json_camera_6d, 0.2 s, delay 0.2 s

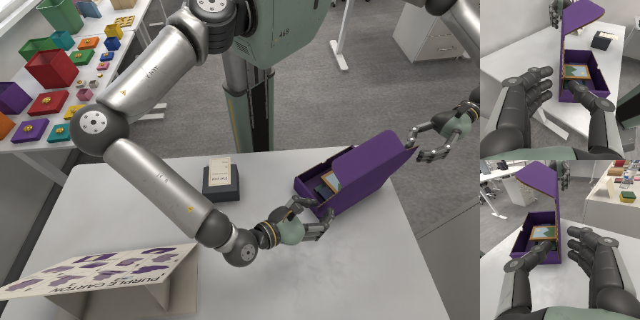R 200 129 604, 86 -23 46, 48 66 -57, 24, tips 0 -22 145, 23 20 146, 0 20 147, -23 20 147. L 505 -29 676, -78 63 9, -47 -67 58, 24, tips 0 21 145, 23 -20 147, 0 -20 147, -23 -19 146. Base. Camera 1566, -11 -57 -81
{"right": {"position": [0.200, 0.129, 0.604], "rotation": [0.171, -0.712, -0.681, 0.484, 0.663, -0.572], "gripper": 0.024, "thumb": [0.000, -0.022, 0.145], "index": [0.023, 0.020, 0.146], "middle": [0.000, 0.020, 0.147], "ring": [-0.023, 0.020, 0.147]}, "left": {"position": [0.505, -0.029, 0.676], "rotation": [-0.420, -0.408, -0.811, -0.472, -0.665, 0.579], "gripper": 0.024, "thumb": [0.000, 0.021, 0.145], "index": [0.023, -0.020, 0.147], "middle": [0.000, -0.020, 0.147], "ring": [-0.023, -0.019, 0.146]}, "base": [0.000, 0.000, 0.000]}

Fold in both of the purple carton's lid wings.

{"right": {"position": [0.215, 0.125, 0.611], "rotation": [0.172, -0.712, -0.681, 0.482, 0.664, -0.572], "gripper": 0.024, "thumb": [0.000, -0.022, 0.145], "index": [0.023, 0.021, 0.146], "middle": [0.000, 0.021, 0.147], "ring": [-0.023, 0.020, 0.147]}, "left": {"position": [0.492, -0.018, 0.679], "rotation": [-0.420, -0.406, -0.812, -0.473, -0.665, 0.577], "gripper": 0.024, "thumb": [0.000, 0.022, 0.145], "index": [0.023, -0.020, 0.147], "middle": [0.000, -0.020, 0.146], "ring": [-0.023, -0.020, 0.146]}, "base": [0.000, 0.000, 0.001]}
